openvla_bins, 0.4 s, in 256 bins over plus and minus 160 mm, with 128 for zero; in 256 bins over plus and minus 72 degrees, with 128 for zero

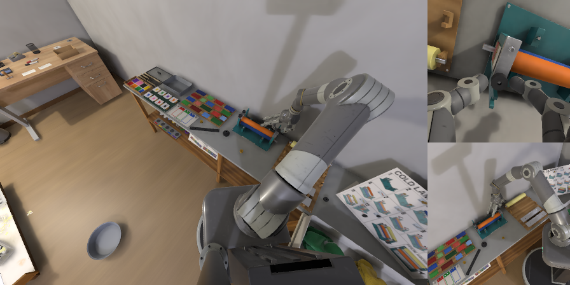R 449 -92 973, -8 51 86, -92 -37 13, 31, tips 0 -28 176, 30 122 160, 0 26 178, -30 122 160. Base. Camera 897, 0 -54 -84

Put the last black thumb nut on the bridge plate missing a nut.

131 123 110 128 130 131 64 128 124 128 128 129 127 128 131 128 128 129 127 128 128 128
